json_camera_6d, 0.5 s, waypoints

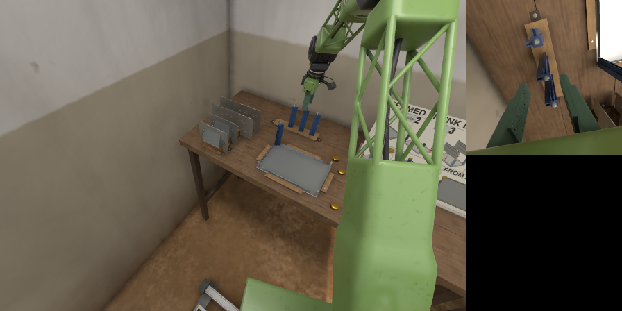R 331 -225 971, 0 69 73, -57 60 -57, 44. Camera 706, 0 -69 -73
{"arm": {"position": [0.331, -0.225, 0.971], "rotation": [0.824, 0.410, -0.390, -0.566, 0.600, -0.565], "gripper": 0.044}}

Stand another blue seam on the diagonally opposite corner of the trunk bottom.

{"arm": {"position": [0.334, -0.188, 1.010], "rotation": [0.825, 0.410, -0.390, -0.566, 0.600, -0.565], "gripper": 0.044}}
